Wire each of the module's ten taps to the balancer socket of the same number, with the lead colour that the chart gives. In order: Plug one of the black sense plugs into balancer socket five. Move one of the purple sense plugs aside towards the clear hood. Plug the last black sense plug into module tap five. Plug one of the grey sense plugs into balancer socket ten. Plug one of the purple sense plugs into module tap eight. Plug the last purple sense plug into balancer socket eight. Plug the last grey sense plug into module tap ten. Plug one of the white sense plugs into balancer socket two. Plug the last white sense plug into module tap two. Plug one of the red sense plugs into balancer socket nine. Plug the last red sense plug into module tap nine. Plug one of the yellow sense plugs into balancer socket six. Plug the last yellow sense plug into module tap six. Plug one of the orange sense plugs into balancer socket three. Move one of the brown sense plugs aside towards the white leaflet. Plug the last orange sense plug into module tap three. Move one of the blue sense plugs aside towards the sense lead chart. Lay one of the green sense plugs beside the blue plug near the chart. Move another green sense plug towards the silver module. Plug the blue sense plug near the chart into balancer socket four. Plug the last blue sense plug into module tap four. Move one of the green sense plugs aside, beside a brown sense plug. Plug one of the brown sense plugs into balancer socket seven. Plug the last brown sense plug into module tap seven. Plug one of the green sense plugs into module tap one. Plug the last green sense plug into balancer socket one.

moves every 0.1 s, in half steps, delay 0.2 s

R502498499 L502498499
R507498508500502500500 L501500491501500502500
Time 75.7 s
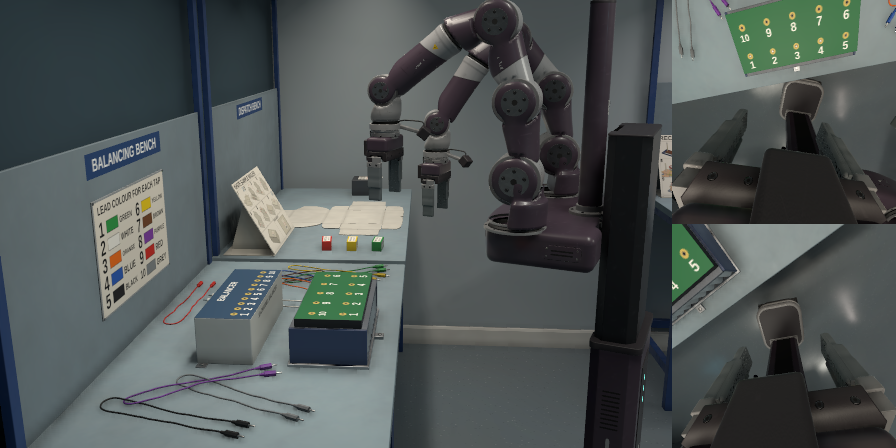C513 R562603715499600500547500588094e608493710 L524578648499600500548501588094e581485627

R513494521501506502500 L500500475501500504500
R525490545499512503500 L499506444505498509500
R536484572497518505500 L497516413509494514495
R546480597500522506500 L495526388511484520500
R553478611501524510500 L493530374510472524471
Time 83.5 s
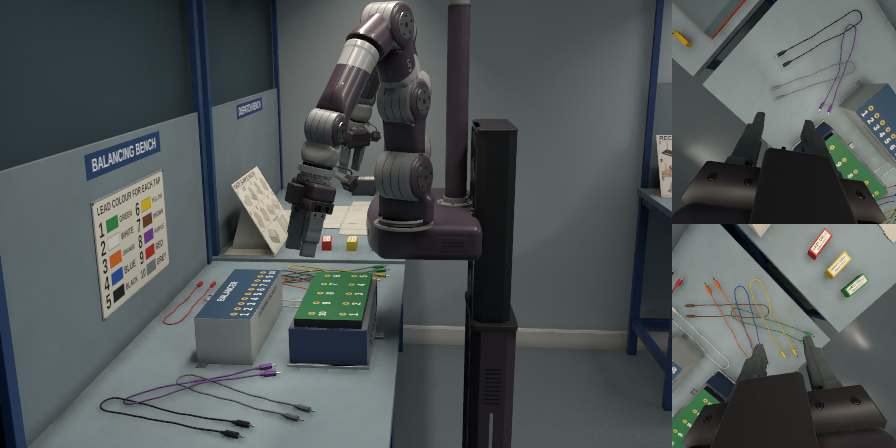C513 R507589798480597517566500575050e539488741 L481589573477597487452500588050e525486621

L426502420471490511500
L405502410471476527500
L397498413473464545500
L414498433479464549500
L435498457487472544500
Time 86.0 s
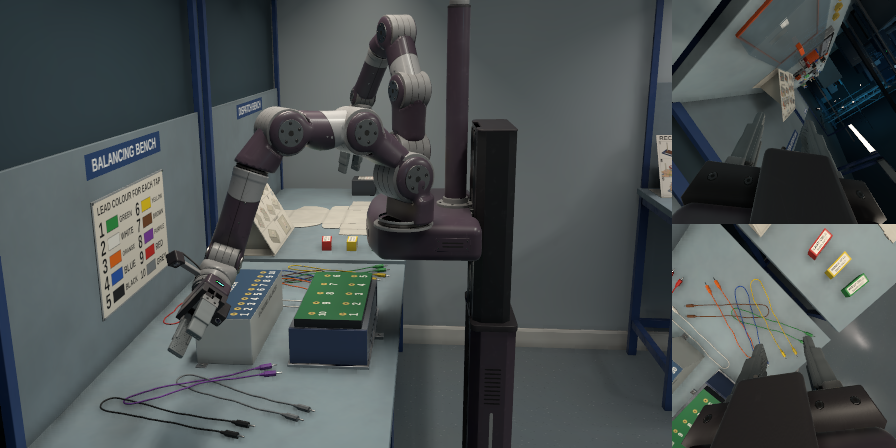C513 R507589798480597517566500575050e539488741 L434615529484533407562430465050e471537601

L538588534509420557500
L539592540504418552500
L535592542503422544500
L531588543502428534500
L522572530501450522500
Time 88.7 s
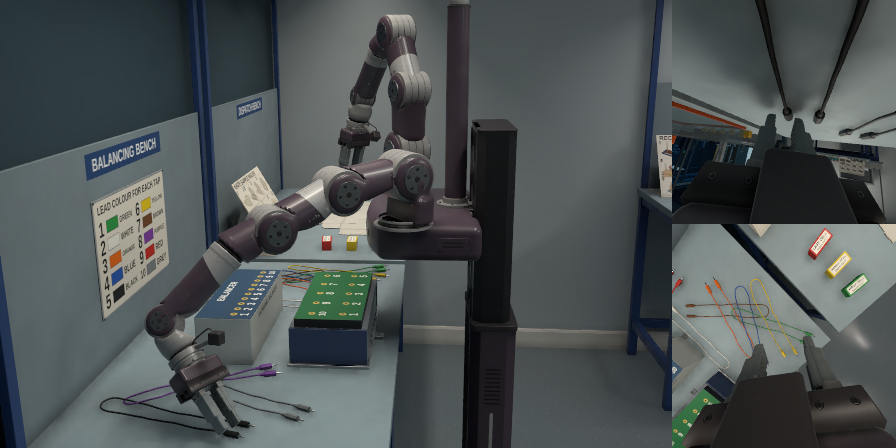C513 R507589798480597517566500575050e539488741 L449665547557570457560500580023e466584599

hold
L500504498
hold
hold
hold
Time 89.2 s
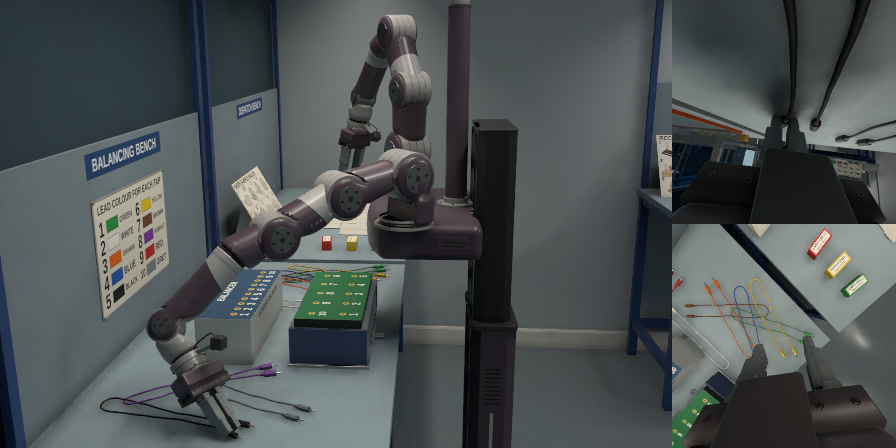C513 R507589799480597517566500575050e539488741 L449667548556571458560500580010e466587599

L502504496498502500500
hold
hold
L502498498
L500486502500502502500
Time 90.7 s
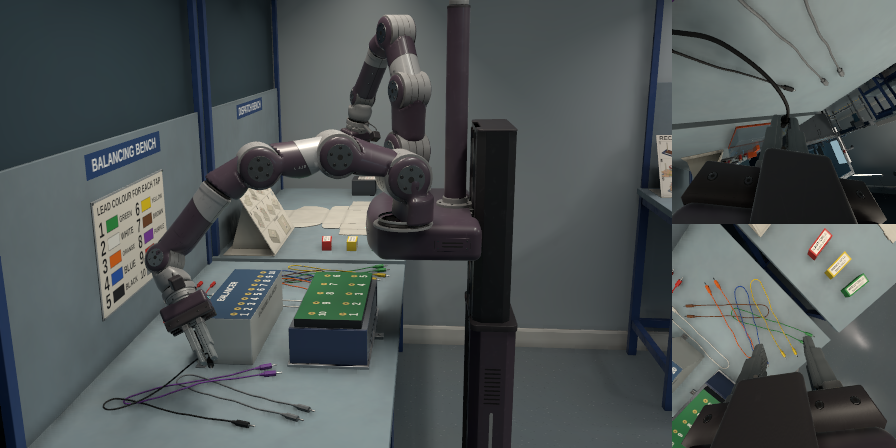C513 R506589798480597517566500575050e539488741 L436643573545570445589459520010e459554616

L480448591531576452500
L486454592529576452500
L492460591527576451500
L499466593525578451500
L505472594522578449500
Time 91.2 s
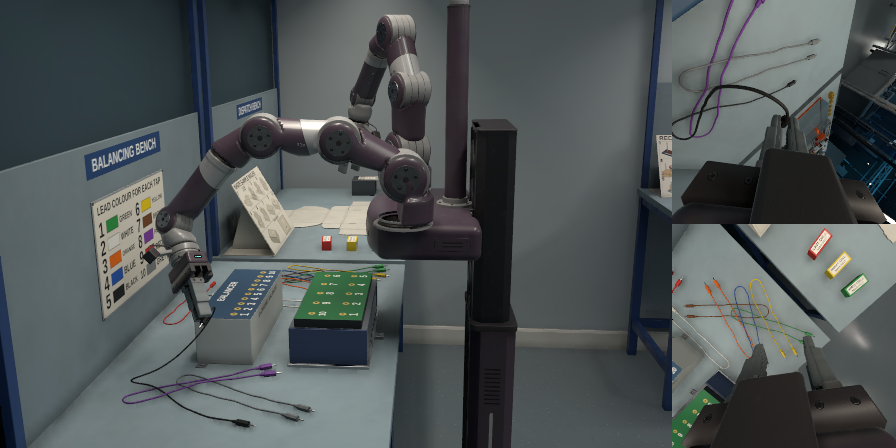C513 R507589798480597517566500575050e539488741 L429628598533571437549431448010e460541633

L509478596520578447500
L517484595518578448500
L521488594516578448500
L527490594514578446500
L531492595510578447500
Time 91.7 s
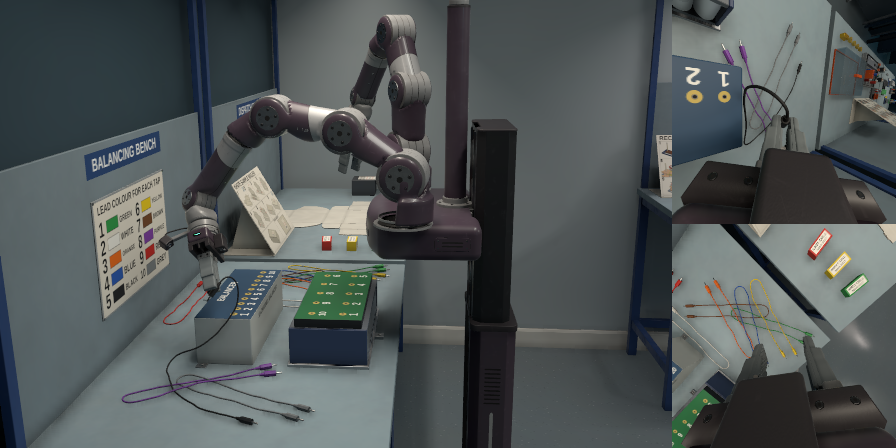C513 R507589798480597517566500575050e539488741 L430623622519570432470438428010e465532650

L535494595508578447500
L537494594506578449500
L539496596504578449500
L537500596500576452500
L534514585499564460500
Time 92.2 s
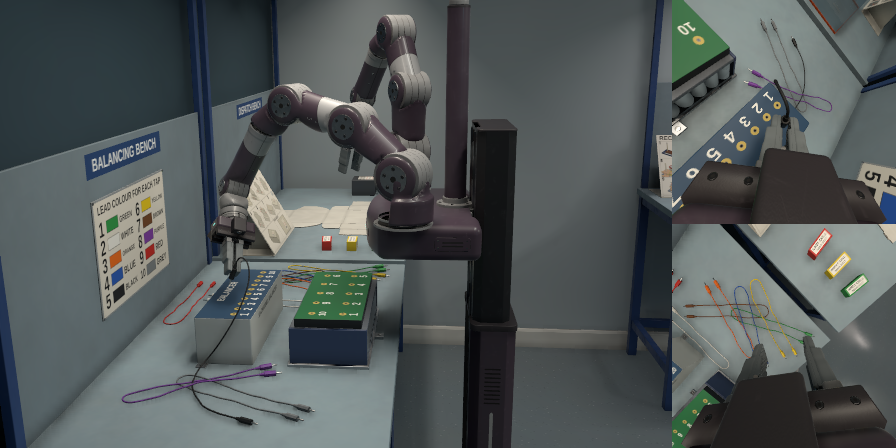C513 R507589799480597517566500575050e539488741 L438621647503570429409472469010e474527666

L528528567499550470500
L516530538500530482500
L506522513
L502514500
L502508498
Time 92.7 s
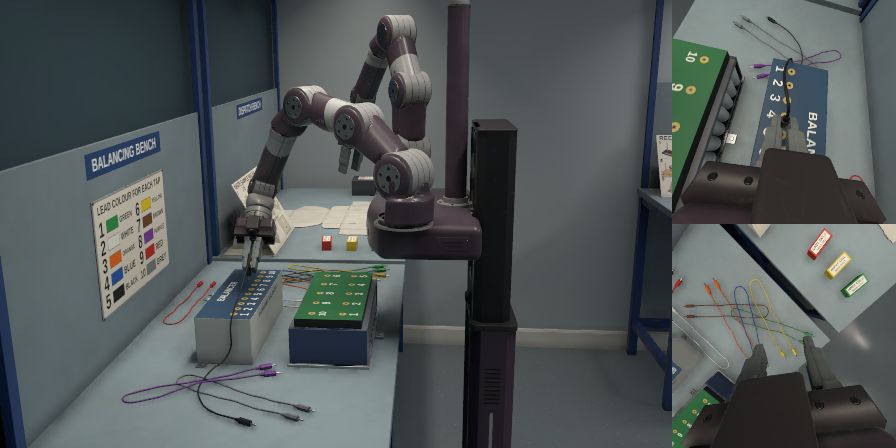C513 R507589799480597517566500575050e539488741 L444626664491570429401499512010e481529679

hold
hold
L502498498
hold
hold
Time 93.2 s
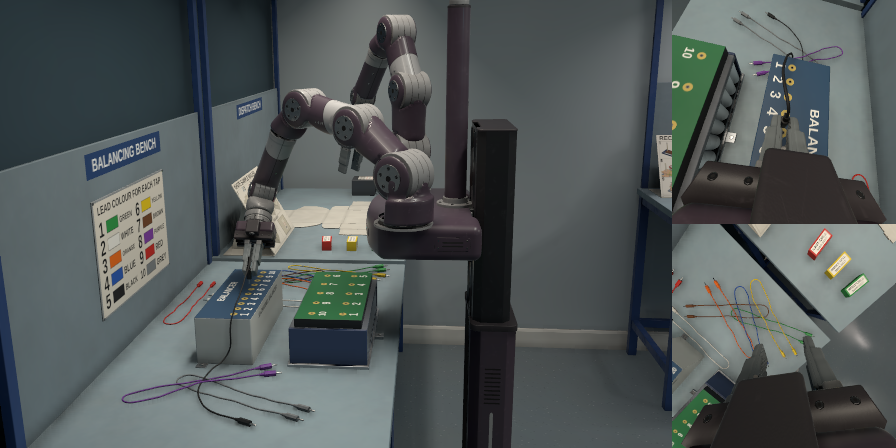C513 R507589799480597517566500575050e539488741 L444628665491571430401499512010e481531680

hold
hold
L504500496
hold
hold
hold
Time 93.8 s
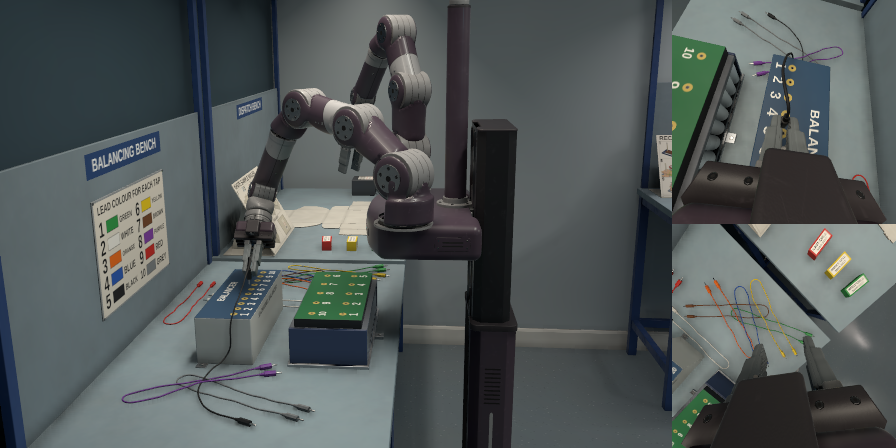C513 R507589799480597517566500575050e539488741 L444628664491571430401499512010e481531679

L498504502498500500500
L497510506
L495516511498500498500
L495518511498500498500
L497518506
L498518502498502498500
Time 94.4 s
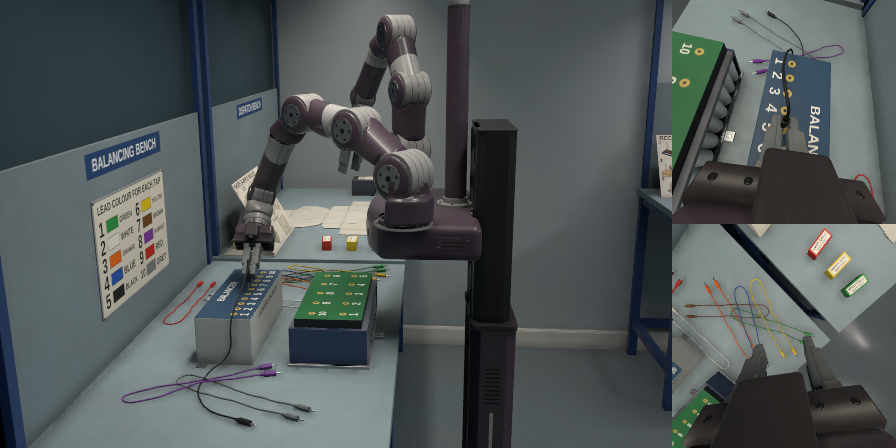C513 R507589799480597517566500575050e539488741 L443631666492569429401500511010e480534681

L500512498
L502506496
L501504494
L501504492
L501506494
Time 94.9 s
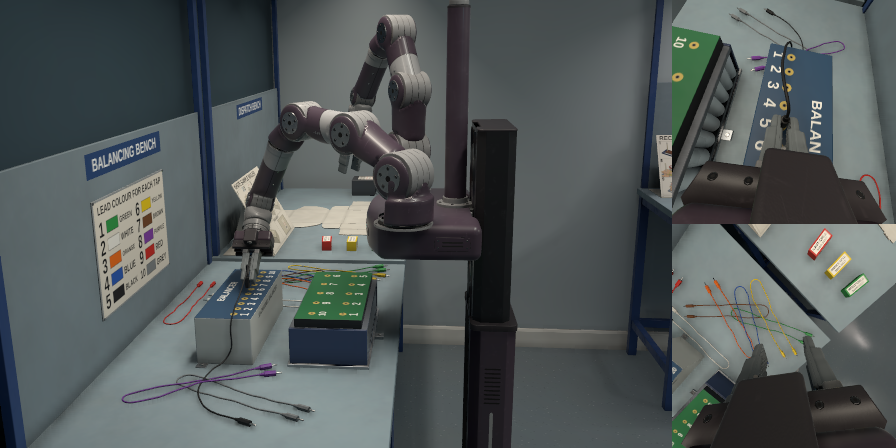C513 R507589799480597517566500575050e539488741 L443634667492568428401501512010e479539682

L502508498
L502512498
L502514498
L502516498
L502518498
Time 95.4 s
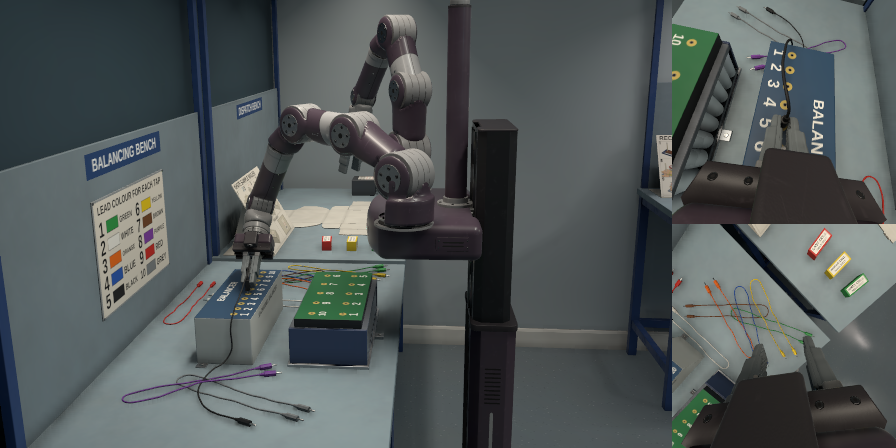C513 R507589799480597517566500575050e539488741 L443636666492568427401501512010e478540682

L502520496
L502522496
L502516496
hold
hold
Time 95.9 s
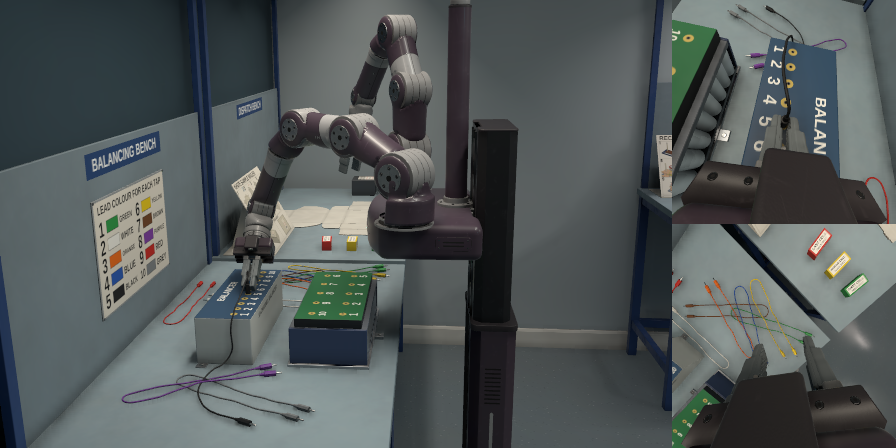C513 R507589799480597517566500575050e539488741 L443638666491567426401500512010e478543683

L502506498
L502498498
L502496498
L502494498
hold
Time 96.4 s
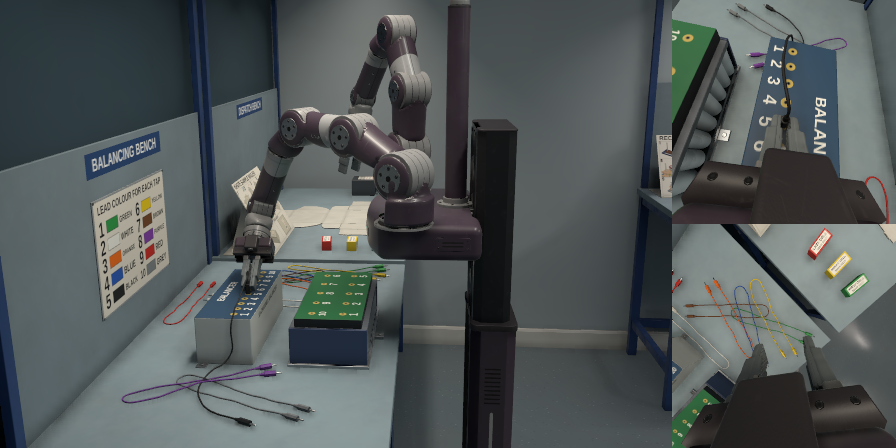C513 R507589798480597517566500575050e539488741 L443638666492568427401501512010e478542683

hold
L502498500
L502502500500500502510
L502502500500500502509
L502502498
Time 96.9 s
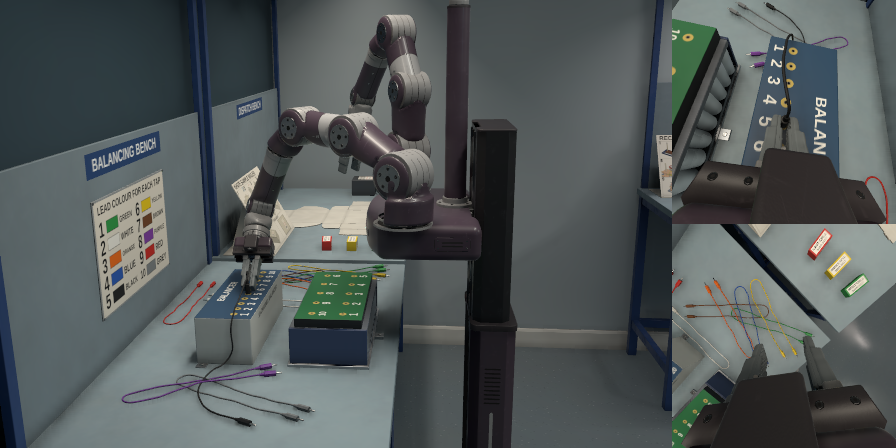C513 R507589799480597517566500575050e539488741 L443638666492569428401501512010e478542683

hold
hold
L502496500
L502488504
L504474516
L505458530
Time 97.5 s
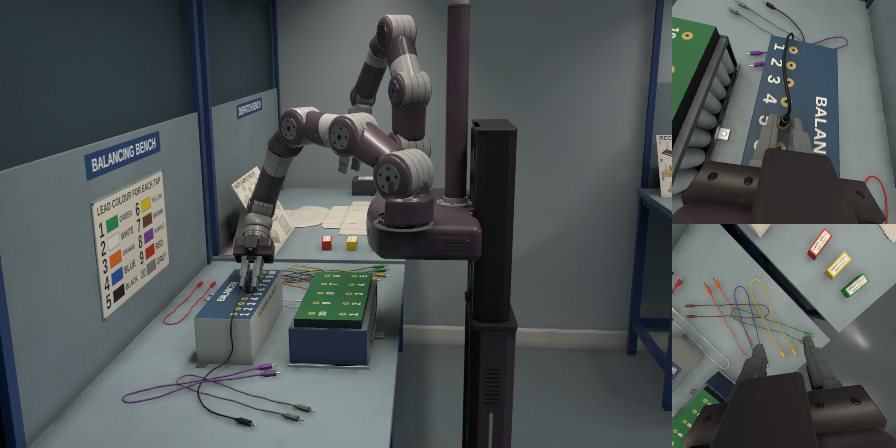C513 R507589799480597517566500575050e539488741 L443638667491569428401500512019e478542683

L508432549
L509408563
L509398559
L509406545
L505428528
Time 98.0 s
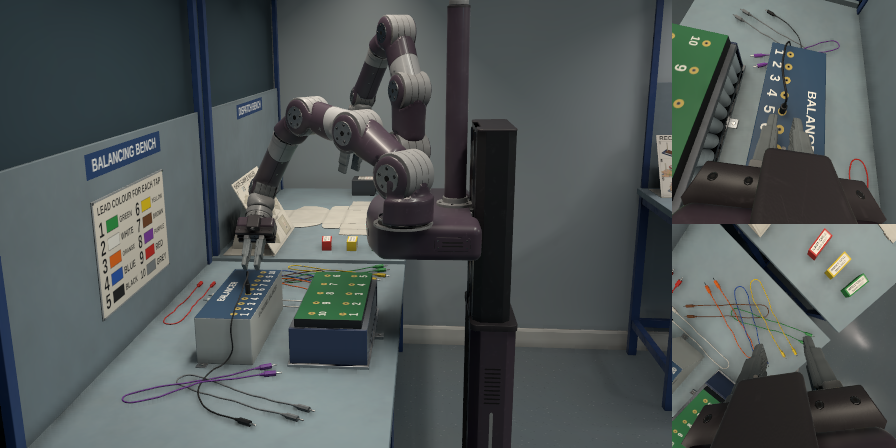C513 R507589799480597517566500575050e539488741 L444625677491569428401500512019e483535685

L504454514
L502476504
L502492500
hold
hold
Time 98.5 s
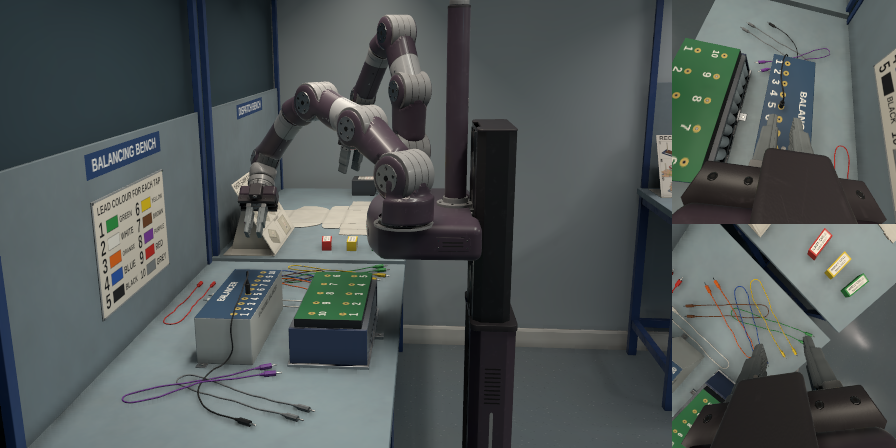C513 R507589799480597517566500575050e539488741 L445609684491569428401500512019e488527686

B501501500
B505508500
B512521500
B519535500
B523542500
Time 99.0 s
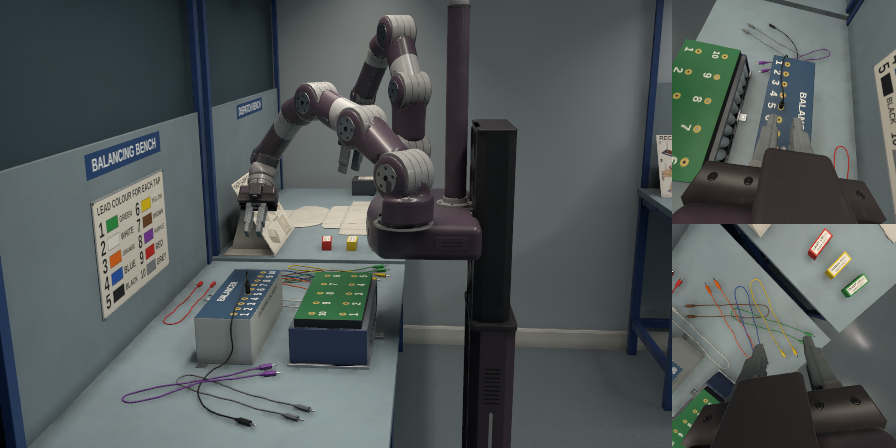C513 R506589798480597517566501575050e539488740 L444609684491568428401500512019e487528685

B523542500
B519534500
B511521500
L512496513498500500500
L512494513
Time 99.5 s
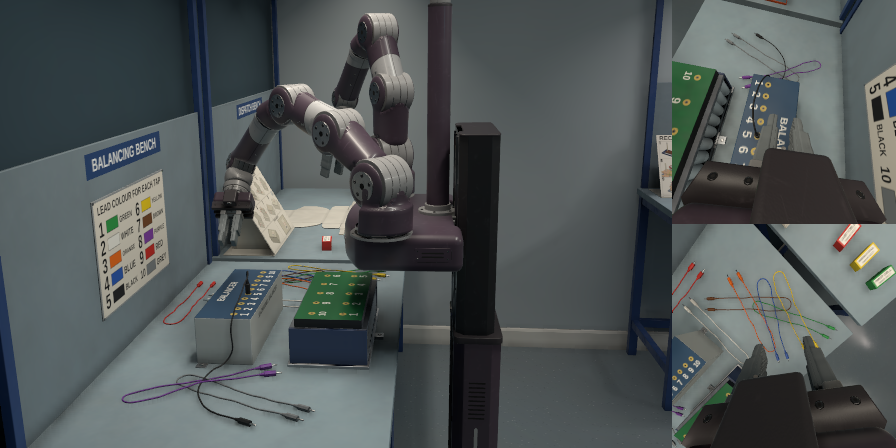C513 R492588778481597518566499575050e526488722 L430609664492569428401501512019e474527667

hold
hold
hold
hold
hold
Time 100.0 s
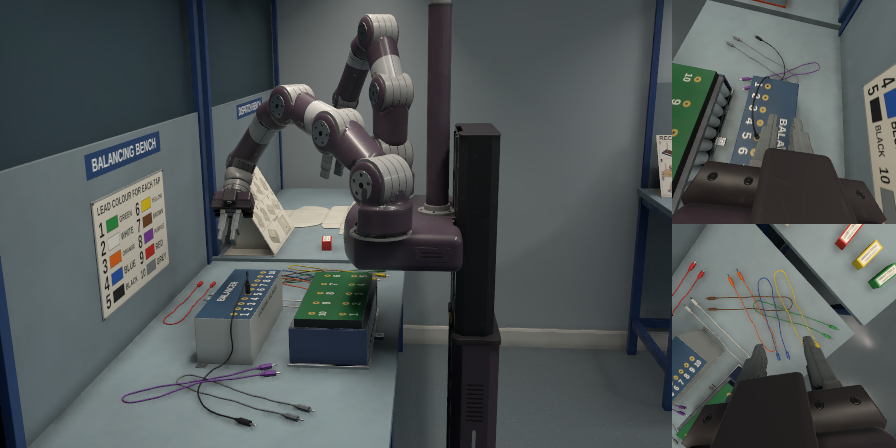C513 R493589779480597517566501575050e525488720 L431608665492568427401500512019e473528666

hold
hold
hold
L510500481502502498500
L520500461506506497500
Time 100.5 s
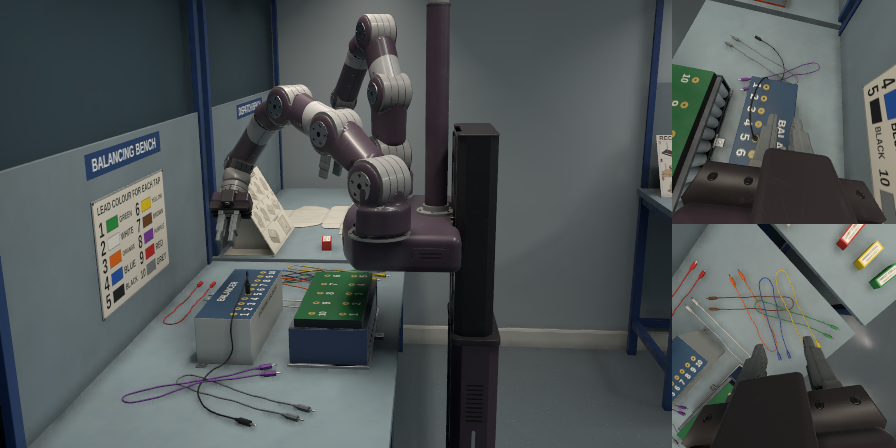C513 R492589779480597517566500575050e525488720 L430609664492568428401501512019e473528666

L537504433513514492500
L552508409521522488500
L564512390528530483500
L569516381534536478503
L567528382537540476500
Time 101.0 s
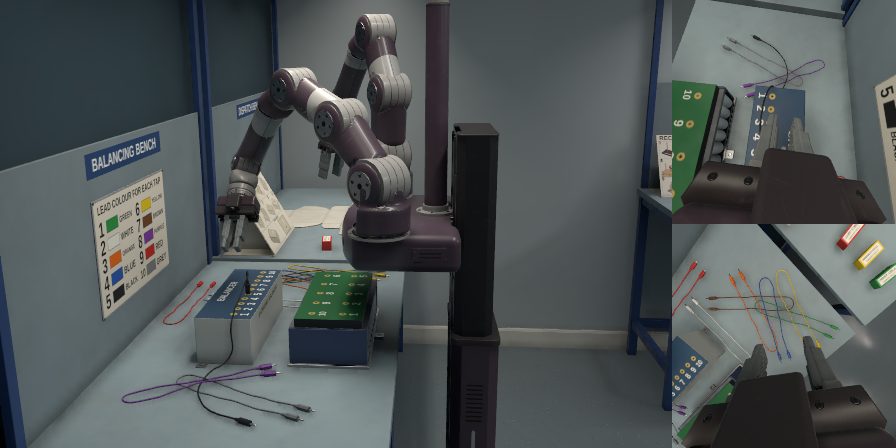C513 R492589778480597517566500575050e525488720 L435610655489573433402503519019e477516657

L564542388539542473515
L557566403541544473500
L547590420541544473514
L537612439541544475500
L529624454537542476500
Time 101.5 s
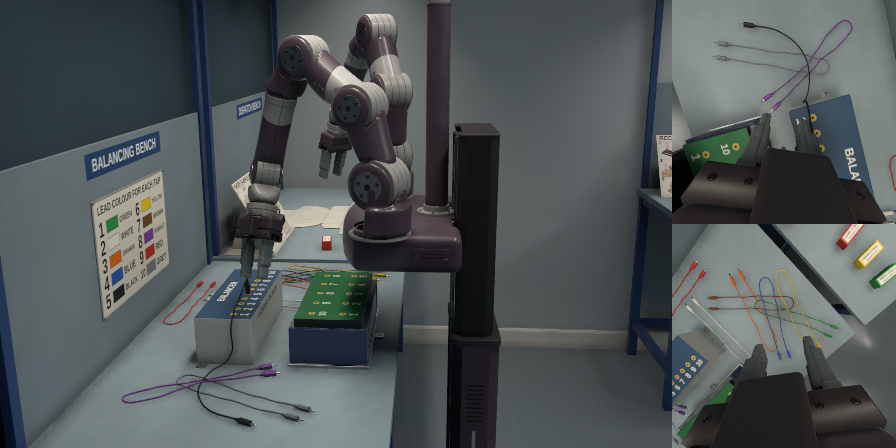C513 R492589778480597517566500575050e525488721 L453621624489594468419510558036e482501632

L524624463532534480500
L517614470524526485500
L510584479515516492500
L505554489
L500526496500502502500
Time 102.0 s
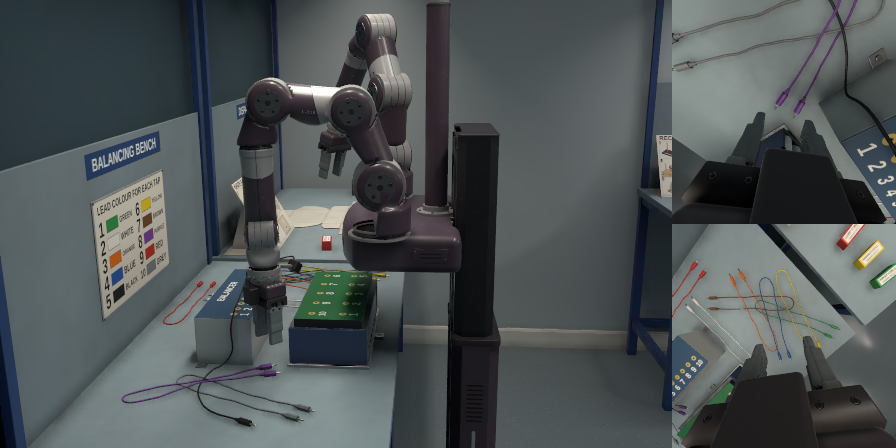C513 R492589778480597517566500575050e525488720 L460649612502600498442503582050e465524612

hold
hold
hold
hold
hold
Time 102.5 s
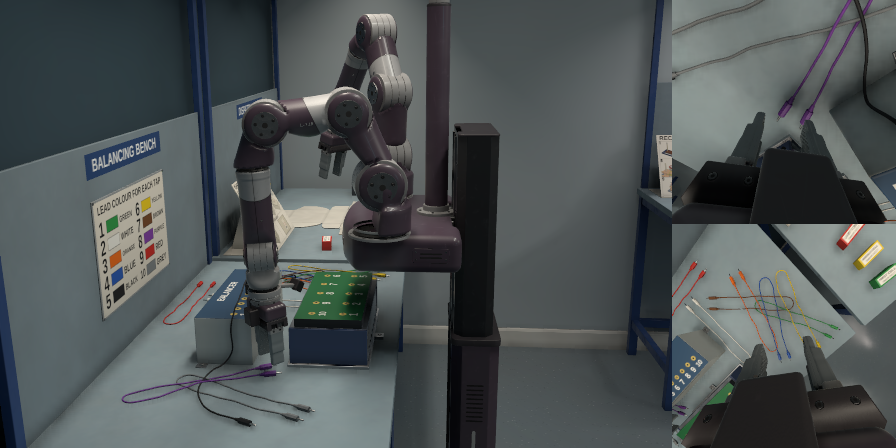C513 R492589778480597517566500575050e525488720 L461659611505600503447500585050e464532610

hold
L498500500
hold
hold
hold
L502506498500500500480
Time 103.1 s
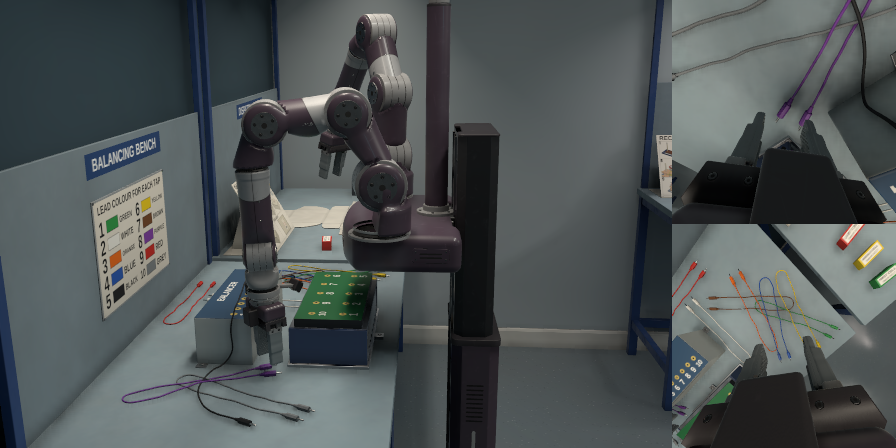C513 R492589778480597517566500575050e525488720 L461659611505600503447500585050e464532610

L502514498500498500500
L502528500500496500500
L500536500500494500500
L500534500
L500526498
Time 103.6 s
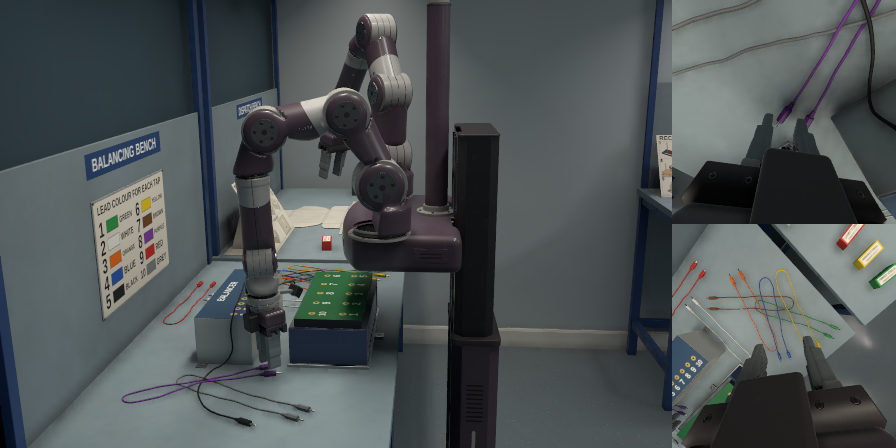C513 R492589778480597517566500575050e525488720 L461664611505600503445500584030e463535610

L500516500
L500508500
L502502500
hold
hold
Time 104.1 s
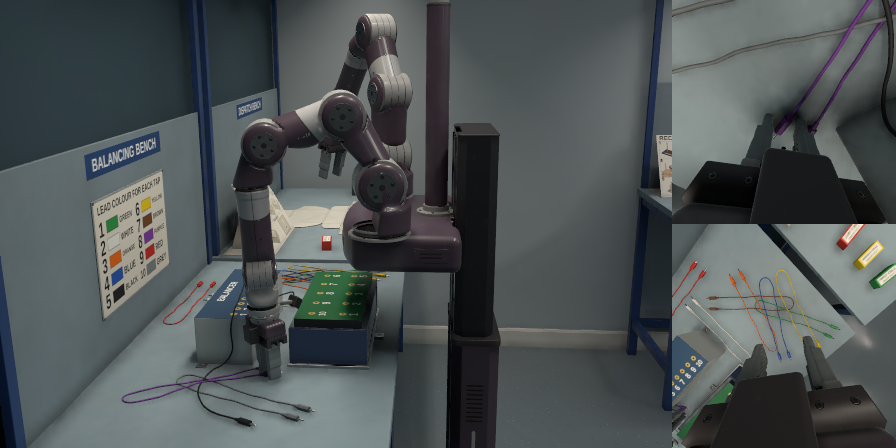C513 R492589778480597517566500575050e525488720 L460669611505600503444500583030e463542610

L500498498500500502470
hold
hold
hold
hold
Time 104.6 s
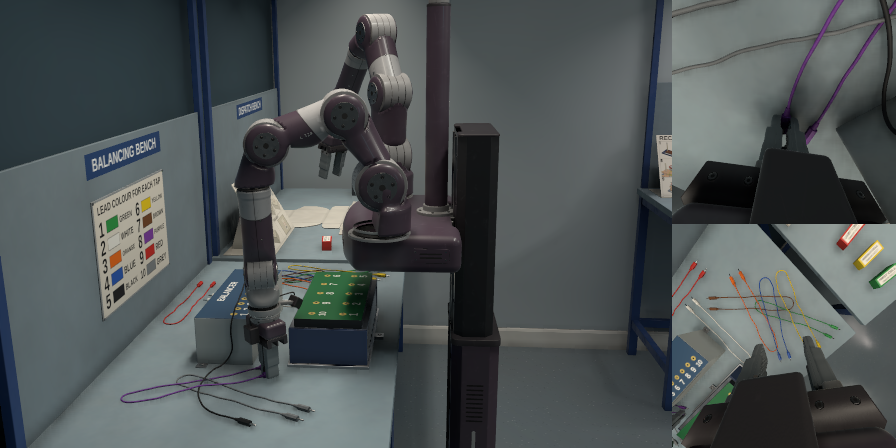C513 R492589778480597517566500575050e525488720 L460669610504600503444500583010e464542610

hold
L502500500
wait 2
L502498500502500498500
hold
L502500500e502500500
Re502502496 Le514502502
hold
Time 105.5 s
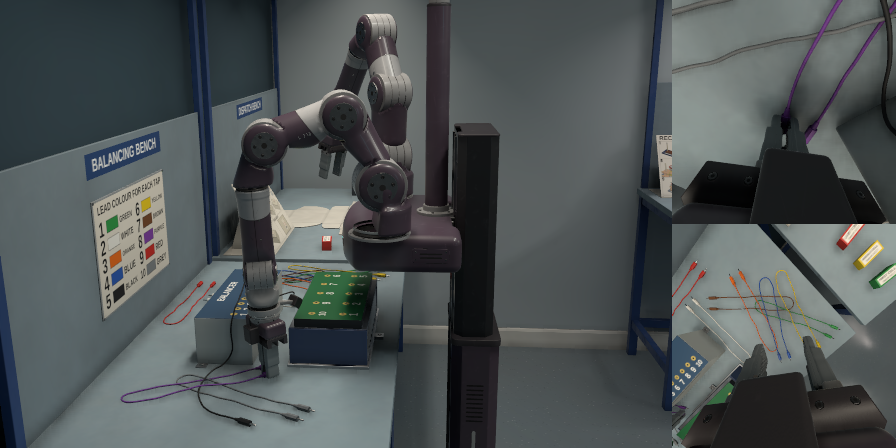C513 R492589778480597517566500575050e525488720 L460669611505600503444500583010e463542609

L504500498
Le502500500
Re500498500 Le512502503
L502494498498502498500e512496503
L502484498500504498500e508486503
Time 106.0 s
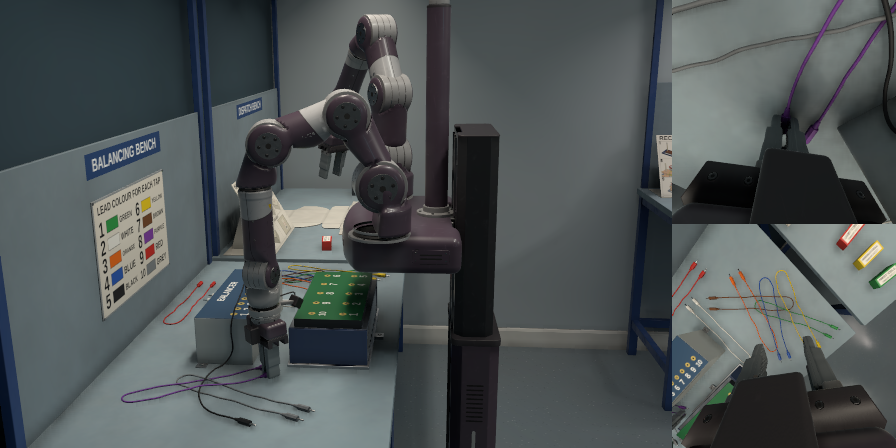C513 R492589778480597517566500575050e525488720 L461669611504600504444500583010e465542609

Re498498504 L500464496500510500500e500466498
L497442488500518500500
L491428475500524500500
L483426456500526500500
L481438438500528498500
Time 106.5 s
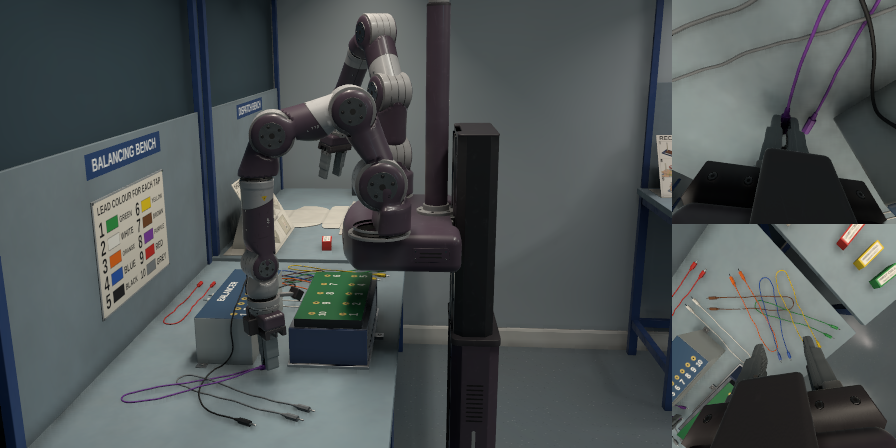C513 R492589778480597517566500575050e525488721 L460662610505600503451500587010e467535609

L487454421500528498500
L492470410498528498500
L497478404498528500500
L497486404498528500500
L495490402498528500500
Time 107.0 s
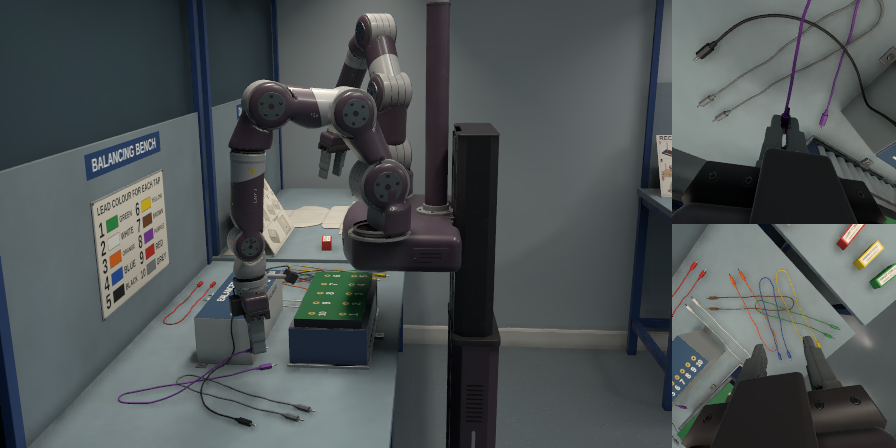C513 R492589778480597517566500575050e525488721 L456648596505600503471499596010e466521596

L489498403498530498500
L481504404498530500500
L471512409498528500500
L464520412498528500500
L458526416498528500500
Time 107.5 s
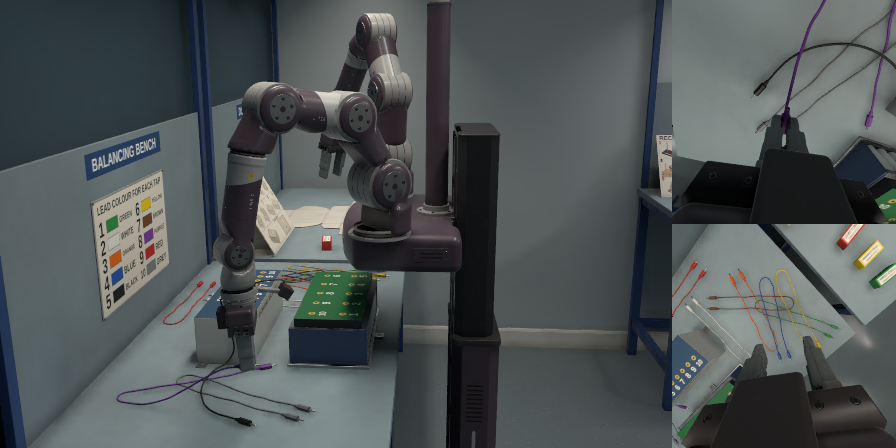C513 R492589778480597517566500575050e525488721 L453646568506600501499499600010e470523581

L455532421498530502500
L453538425498530502500
L452546431498528502500
L453554443498528502500
L459562458498526502500
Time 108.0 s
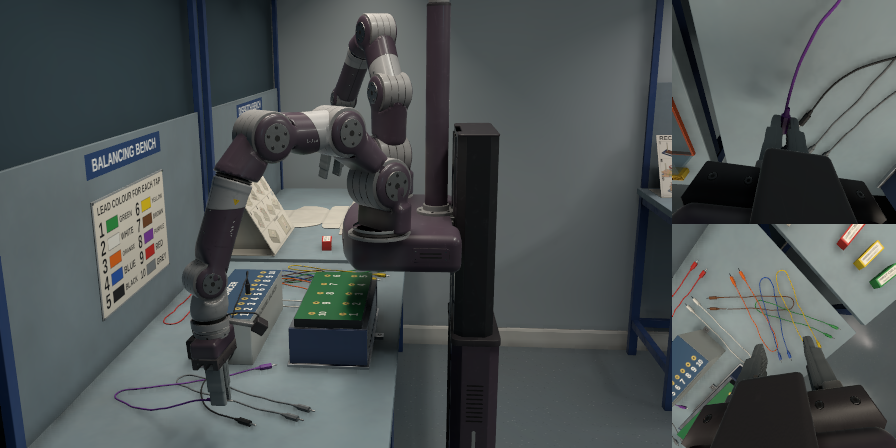C513 R492589778480597517566500575050e525488721 L443653547506600499524499597010e466535570

L471558475498522502500
L484542488500514502500
L496524496500508502512
L500510500
hold
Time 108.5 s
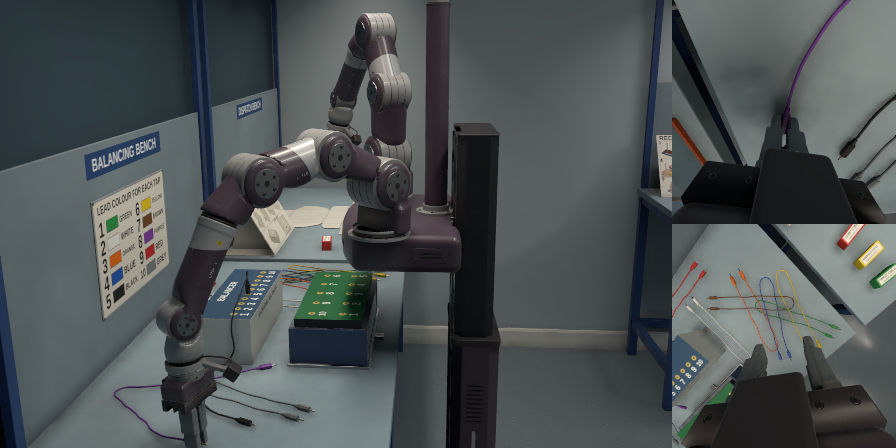C513 R492589778480597517566500575050e525488721 L434667537506600498543499590010e462553565

hold
L502494502
L502484502
L502470502498500500528
L502454502
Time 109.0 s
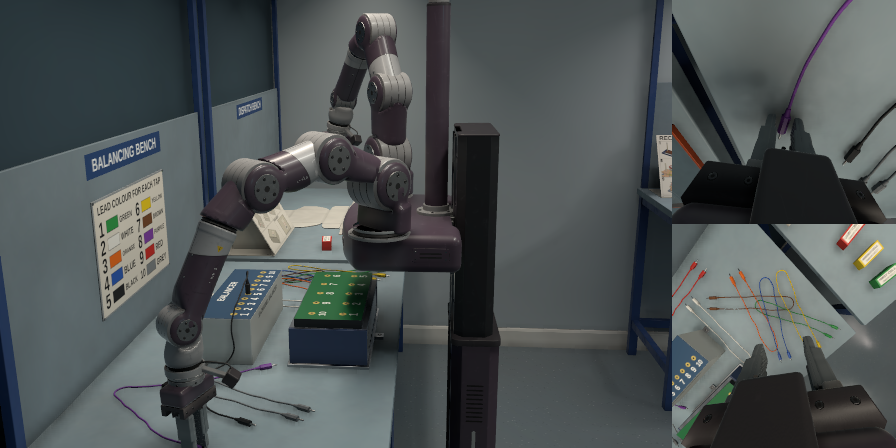C513 R492589778480597517566500575050e525488721 L434669537505600498544499590022e462554565

L502450502
L500458500
L500476500
L502488500
hold
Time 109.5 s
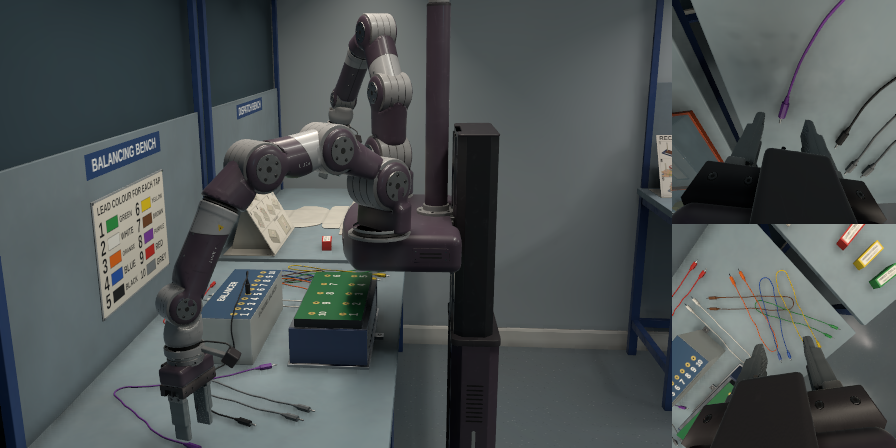C513 R492589778480597517566500575050e525488721 L434660537505600497544500590050e463546566

hold
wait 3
L502498504
hold
hold
hold
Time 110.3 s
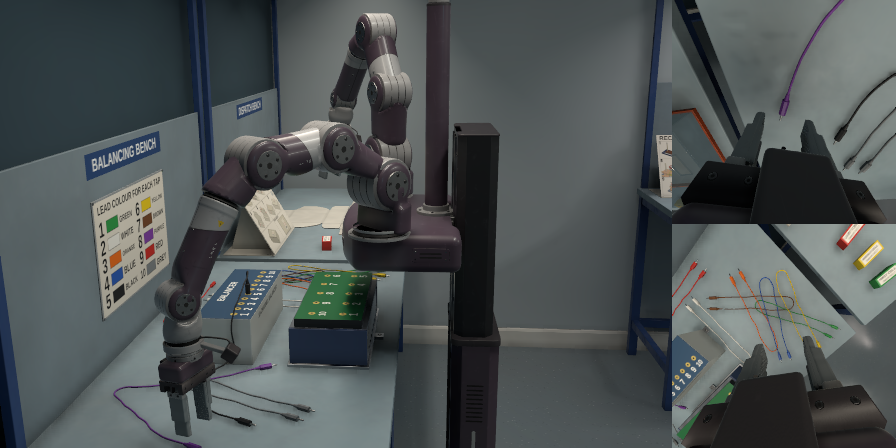C513 R492589778480597517566500575050e525488721 L434658537505600497544500590050e463545566

L502498500 B498496500
B494485500
B488470500
B483458501
B481454501
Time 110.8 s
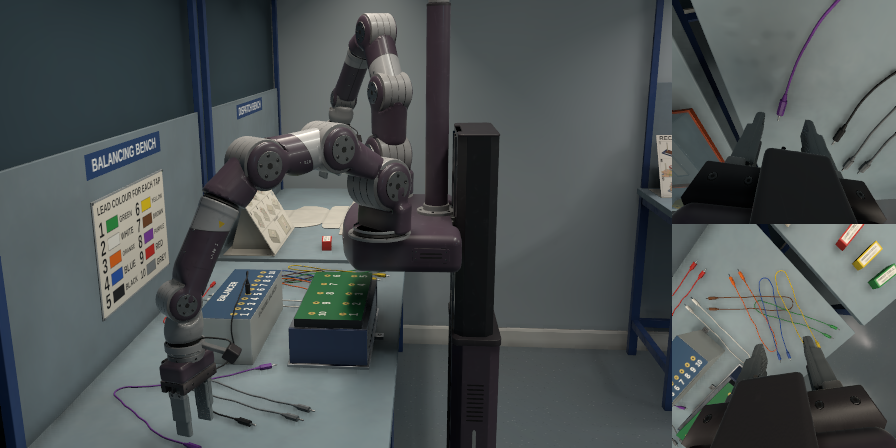C513 R493588779481596518566500575050e526488723 L435659539506600498544500590050e464544568

B482458500
B487469500
L497506488502500500500 B494484500
L494508487
hold
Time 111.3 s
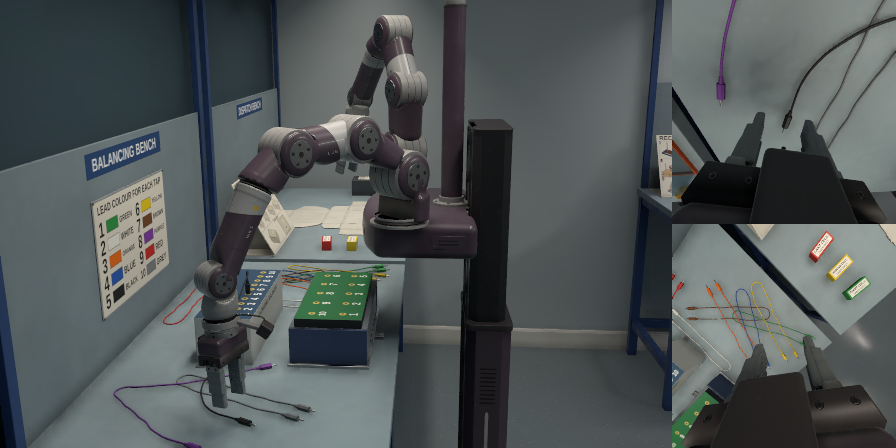C513 R504590800480597517566501575050e537488742 L446657559505600497544501590050e475544588

hold
hold
hold
hold
hold
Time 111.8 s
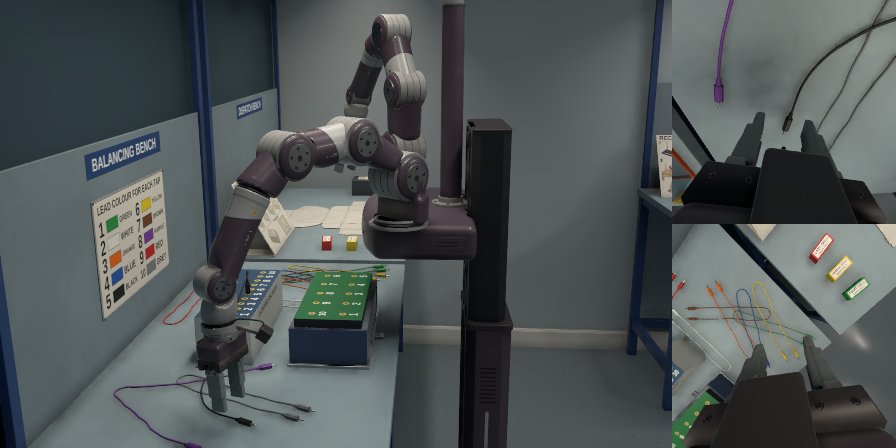C513 R504589800481597517566500575050e537488743 L446658559505600498544500590050e476544588

hold
hold
hold
hold
Re500498500 Le507506505
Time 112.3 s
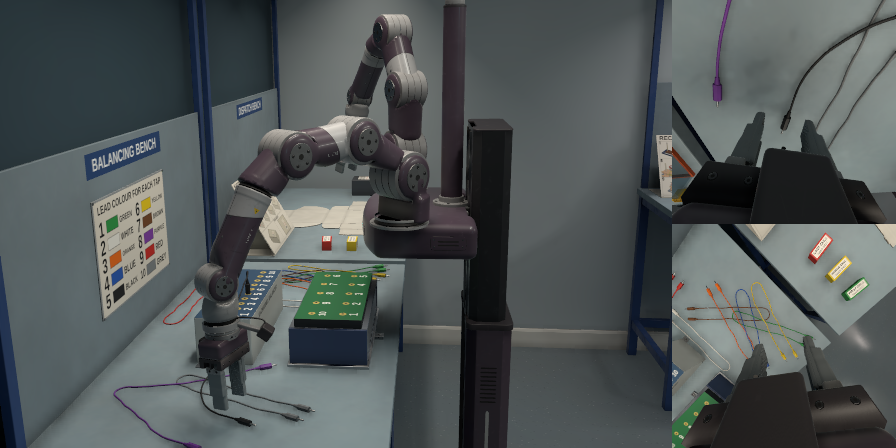C513 R504589800480597517566500575050e537488743 L447658560505600498544500590050e476544589

hold
Re500498500 Le513514511
L500498500498498502500
L494498499497488508500
Re500498500 L486500498494474517500e511498507
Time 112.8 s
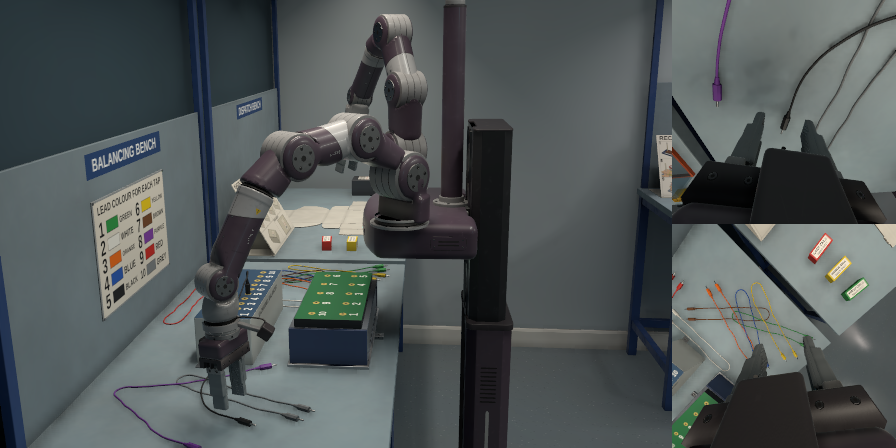C513 R504589800480597517566500575050e537487743 L447658560505600498544500590050e477546590

L473502493487452530500
L460502488485434542500
L448496484482426556500
L445492478481426563500
L452486481487438560500e504502514
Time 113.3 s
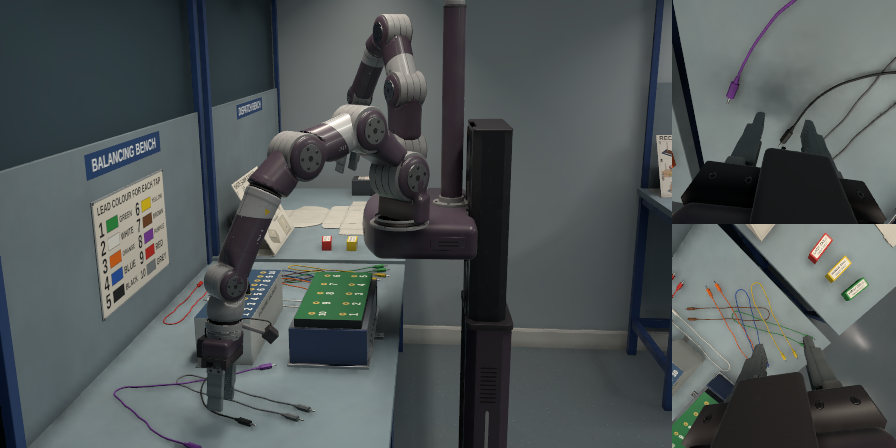C513 R504589800480597517566500575050e537487743 L441658558487599488512513598050e480546592

L458482489492452555500e501508512
L457480493496456555500e497514512
L457478491503448562500
L458474489512440573500
L469476489524432574500
